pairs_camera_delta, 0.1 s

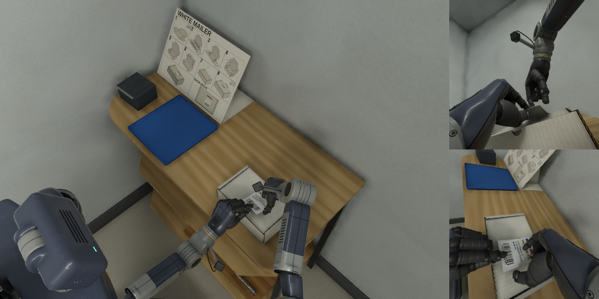R 128 169 1204, -26 68 69, 1 -71 70, 31, tips 15 15 125, 15 78 125, 6 44 74, -10 41 66, -21 39 60. L 78 183 1201, 80 -26 55, -12 82 56, 0, tips 16 -41 124, 17 -51 125, 6 -45 62, -10 -43 56, -22 -42 51. Base. Camera 2019, 0 -60 -80

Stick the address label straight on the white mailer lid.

R: position x=+1 y=+7 z=+7 grip=-1 thumb thumb_x=+0 thumb_y=+1 thumb_z=+0 middle middle_x=+0 middle_y=+0 middle_z=-1 ring ring_x=+0 ring_y=+0 ring_z=-1 little little_x=+0 little_y=+0 little_z=+0 | L: position x=+1 y=+1 z=+2 rotation rx=-0.2 ry=-0.2 rz=+0.3 thumb thumb_x=+6 thumb_y=-12 thumb_z=-5 index index_x=+3 index_y=+13 index_z=-6 middle middle_x=+0 middle_y=+0 middle_z=+0 ring ring_x=+0 ring_y=+1 ring_z=+0 little little_x=+1 little_y=+1 little_z=+1 | base forward=+0 left=+0 turn_left=+0.0
